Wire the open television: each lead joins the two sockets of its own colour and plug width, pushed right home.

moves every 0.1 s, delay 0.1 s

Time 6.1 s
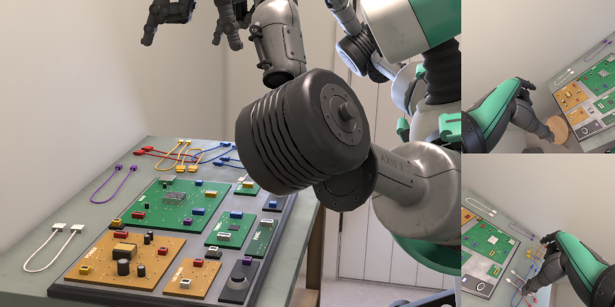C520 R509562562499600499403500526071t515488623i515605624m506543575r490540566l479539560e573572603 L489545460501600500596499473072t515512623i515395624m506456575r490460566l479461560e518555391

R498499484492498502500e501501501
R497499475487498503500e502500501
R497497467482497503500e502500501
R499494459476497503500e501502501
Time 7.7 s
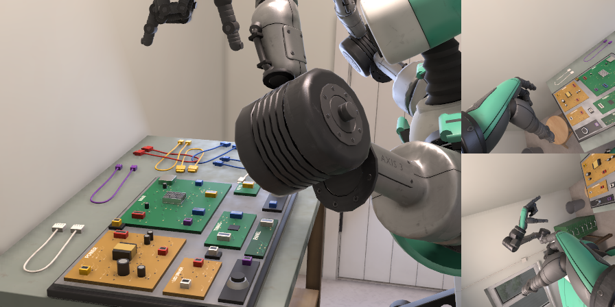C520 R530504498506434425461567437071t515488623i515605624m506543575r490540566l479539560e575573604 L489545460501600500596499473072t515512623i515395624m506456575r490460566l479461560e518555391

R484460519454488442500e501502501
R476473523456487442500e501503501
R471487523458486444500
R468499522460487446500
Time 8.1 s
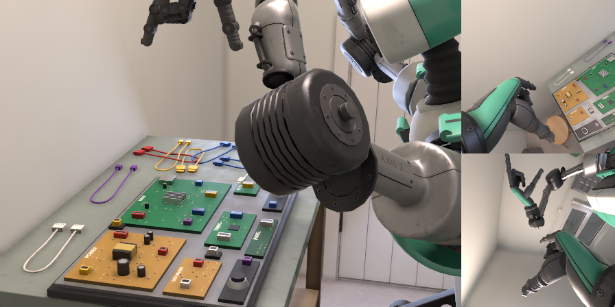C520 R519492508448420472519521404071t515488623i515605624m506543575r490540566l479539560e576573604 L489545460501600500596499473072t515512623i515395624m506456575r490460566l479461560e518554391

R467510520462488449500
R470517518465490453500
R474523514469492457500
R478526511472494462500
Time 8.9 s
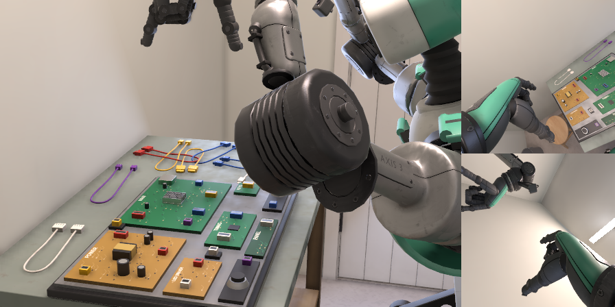C520 R498513519400504491502424435071t515488623i515605624m506543575r490540566l479539560e577574604 L489545460501600500596499473072t515512623i515395624m506456575r490460566l479461560e518555391

R497511501492499489500
R498505501496500494500
hold
hold
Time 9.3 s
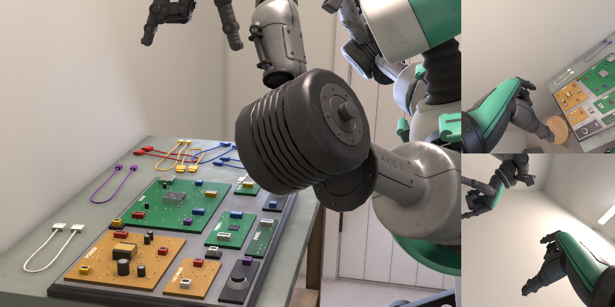C520 R497516520402514490494420441071t515488623i515605624m506543575r490540566l479539560e576574604 L489545460501600500596499473072t515512623i515395624m506456575r490460566l479461560e518555391

hold
hold
hold
R501499500
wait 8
R500504504500501498500t500504501i500490502 L501502503t500496501i500510502
R499510510501502496500t500510501i500484501 L502506507501501500500t500490502i500515502e502499498
R499518518501503493500t500511501i500484497 L503511513502501499500t500489501i500516501e504498496
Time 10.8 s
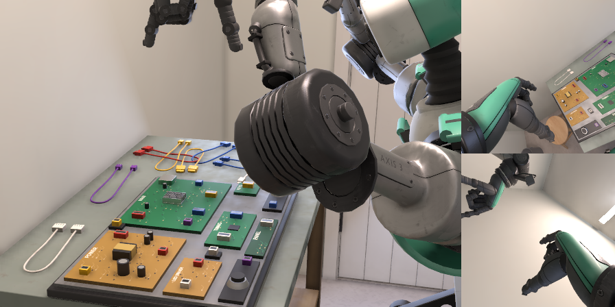C520 R497518522402517491492420440063t515492624i515596625m506543575r490540566l479539560e579574605 L489547461501600500596499473063t515508624i515403625m506456575r490460566l479461560e518555391

R498526526501505490500t500512500i500488491 L503514517503501499500t500487500i500512500e505498495
R497534534502506487500t500510496i501489484 L504519522503502499500t500490500i500511500e503499497
R495539538502507484500t500512488i501489486 L504522525504502499500t500489500i500505500e498503500
R495540540502507483500t500512483i501490491 L505524527505502499500t500489500i500505500e494506503
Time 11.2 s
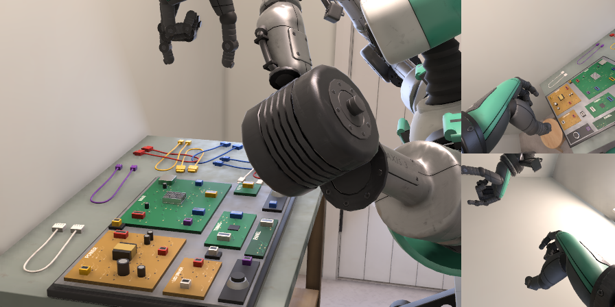C520 R495532536406534500473425440038t516507621i516578610m506543575r490540566l479539560e591577608 L491555470502600504595499470042t515494625i515418626m506456575r490460566l479461560e519554390

R495542540503508483500t500509486i501490497 L505525527505502499500t500495500i500505500m500500499e493507504
R495542541503508483500t501511492i501489500 L505524527504502499500t501478497i502524496m500500497r500499498l500500498e493505506
R495541541502508483500t501511497i501488500 L504524527504503498500t500499500i500501500m500500499r500499500l500500499
R495541541502508484500t502511499i501495500 L504524527504503498500t500501500m500500501r500500501
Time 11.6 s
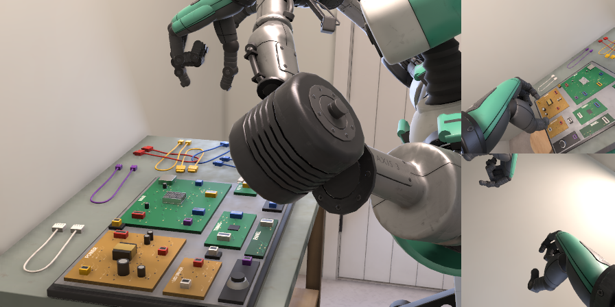C520 R493551553418556511449437442018t516521607i517566608m506543574r490540566l479539560e602581609 L493565482505599510594499467018t516478624i516433624m506456573r490459565l479461559e516557392

R495542541502507484500t501509500i500496500 L505524527505502499500t499508501r500500501l500500501
R495542541501507484500i500498500 L505524527505502499500m500500501
R494541541500508484500t500504500i500499500 L505524527504502499500
R494542541498508484500t500502497i502491496m500500499r500500499l500500499 L504524527504502499500
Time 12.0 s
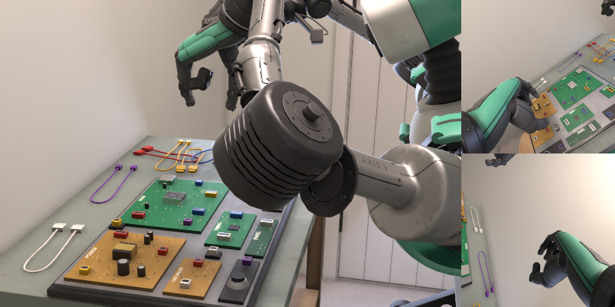C520 R492570571435573520430452448008t517530607i518562608m506543574r490540566l479539560e607583609 L495576494507598516593499464032t515486625i515421626m506456575r490459566l478461560e512560397

R494542541496507484500t500498500i500499500m500501500r500501500l501500500 L504524527505502498500
R495543542494507485500t500501500i500498500 L504525527505502498500
R494542542492508486500t501510497i501493497m500500498r500500499l500500499 L505525527504502499500
R494542543492508486500t500501500i499502500m500500501r500500501l499500500 L505524527504502499500
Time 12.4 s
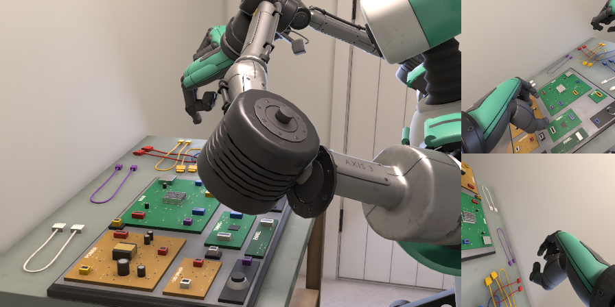C520 R490589589455587519415465460003t517532606i518558607m506544574r490541566l479539560e608585609 L497587506510597522592499461032t515486625i515421626m506456575r490459566l478461560e507563403

R494542542492508486500t500500501i499503501m500500501l499500500 L505524527504502498500
R495543542492508486500r500500501l500500501 L504524526504503498500
R494543542492508486500 L504524526504503499500
R494543543492508486500i500501500l501500500e480503501 L504524527505502499500
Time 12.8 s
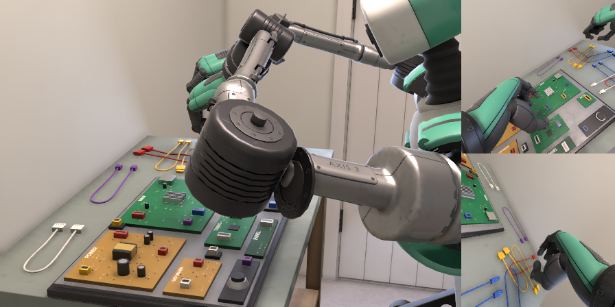C520 R488608607477597511406480473005t517533607i518561608m506544575r490540566l478539560e602587609 L499597517513595527590499457032t515486625i515421626m506456575r490459566l478461560e503568410

R495542542493507486500e477502500 L505524527505502498500
R495537538494506488500 L504521524504502498500
R496532531495506490500 L503518519503501499500
R497523522496505493500 L503513513502501500500
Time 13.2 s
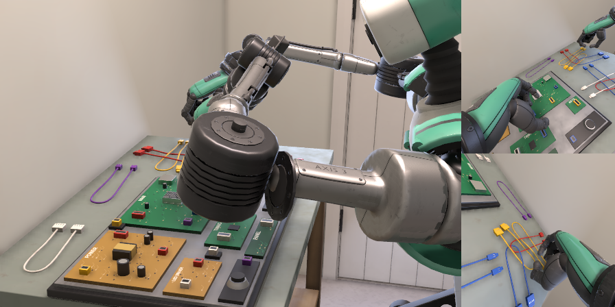C520 R486625623496600502401496483005t517533607i518561608m506544575r490540566l479539560e592588609 L501606528517593532589500455032t515486625i515421626m506456575r490459566l478461560e501572417

R499514514498503495500 L502508508502501500500
R500506507 L501503504
hold
R500499500500500500500
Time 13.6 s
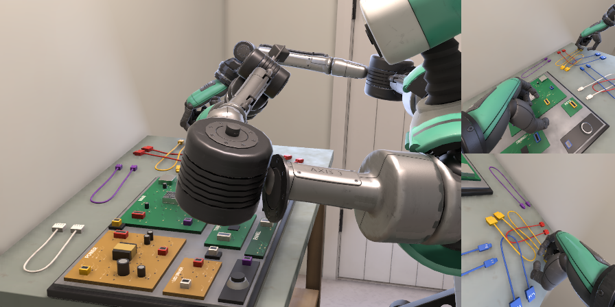C520 R486629627500600500401500486005t517533607i518561608m506544575r490540566l479539560e589589609 L502609530517593533589500454032t515486625i515421626m506456575r490459566l478461560e500574419

hold
hold
R499504499
R499510499500499501500
R498517499
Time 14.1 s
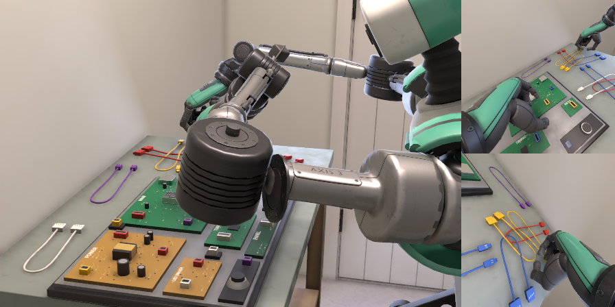C520 R486630627500600500401500486005t517533607i518561608m506544575r490540566l479539560e589590609 L502609530517593533589500454032t515486625i515421626m506456575r490459566l478461560e500574419

R498520500500499500500
R498519499500499500500
R499515499
R500509500
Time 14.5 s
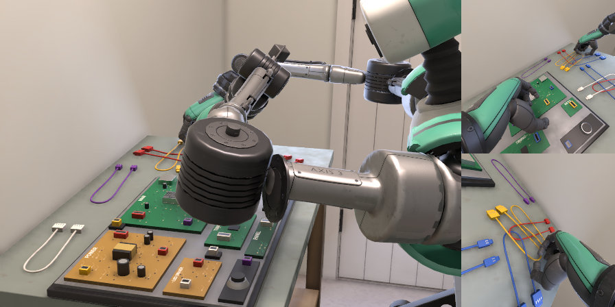C520 R485638627500600500401500484005t517533607i518561608m506544575r490540566l479539560e588592608 L502609530517593533589500454032t515486625i515421626m506456575r490459566l478461560e500574419

R501506500
hold
hold
hold
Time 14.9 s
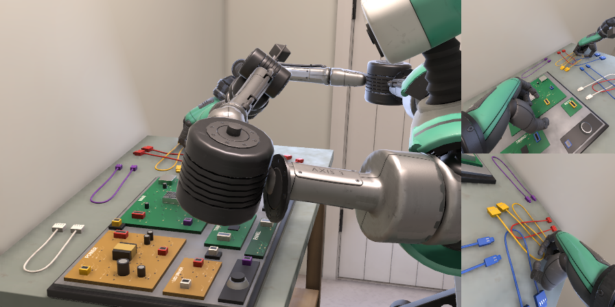C520 R485639626499600500401499484005t517533606i518562607m506544575r490540566l479539560e588592608 L502608530517593533589500454032t515486625i515421626m506456575r490459566l478461560e500574419

hold
Rt500505500i500496501
hold
hold
R501504501i500496500
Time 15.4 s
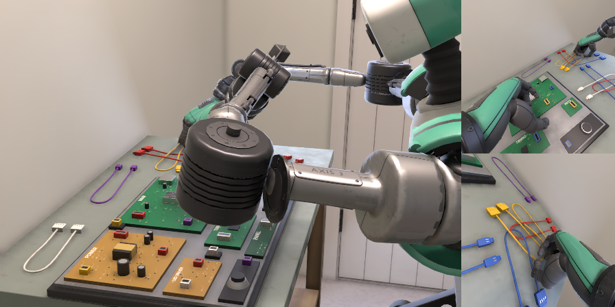C520 R484639626499600500401499484000t517537606i518559607m506544575r490540566l479539560e588592608 L502609530517593533589500454032t515486625i515421626m506456575r490459566l478461560e500574418

Ri500495500
hold
Rt500502500
Ri500496500
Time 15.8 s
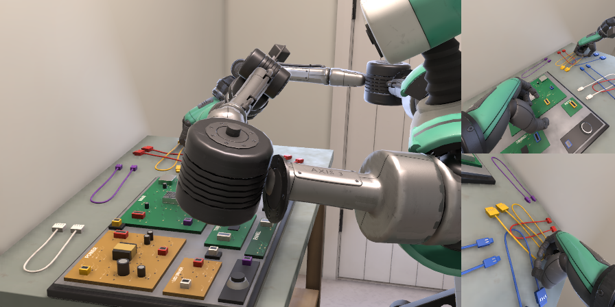C520 R484639626499600500401499484000t517538606i519557607m506544575r490540566l479539560e588592608 L502608530517593533589500454032t515486625i515421626m506456575r490459566l478461560e500574418

Rt500503500i500496500
Rt500503500i500496500
Rt500504500i500496500
Rt500504500i500496500
